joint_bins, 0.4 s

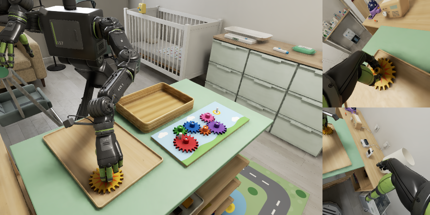R joints 106 19 -78 112 -107 102 -91, 426 -13 284, 0 0 -100, 100 0 0, 96, tips 15 -12 123, 21 106 124, 4 106 125, -13 107 122, -28 104 102. L joints 75 38 -80 43 56 -53 46, 686 424 32, 1 -1 -100, -86 -51 0, 16, tips 15 -30 124, 24 -61 125, 6 -60 124, -10 -40 63, -21 -39 57. Torso joints 356. Camera 1101 660 605, -82 -13 -55, -18 98 5

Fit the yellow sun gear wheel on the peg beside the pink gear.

128 128 128 128 128 128 128 255 128 128 128 128 128 128 128 128 128 128 128 128 128 128 128 131 129 129 130 128 124 127 1 128 128 128 128 129 128 127 129 127 128 128 125 128 128 127 128
